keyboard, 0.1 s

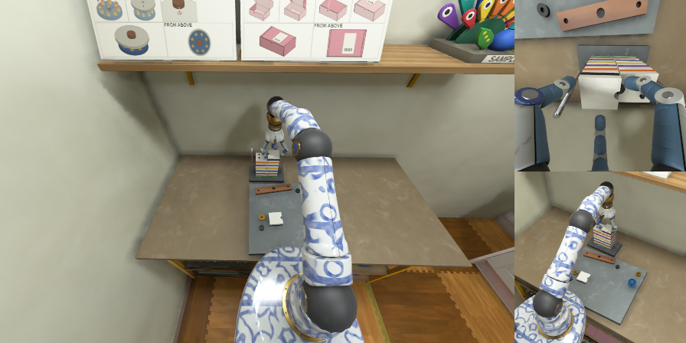R 83 593 650, 3 100 2, -86 2 51, 76, tips 0 -46 147, 40 23 147, -40 23 146. Base. Camera 776, 0 75 66, 100 0 0

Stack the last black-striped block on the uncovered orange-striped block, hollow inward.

> a4 r16 s2 z4 thumb 0 -3 0 index 1 1 0 middle -3 2 0
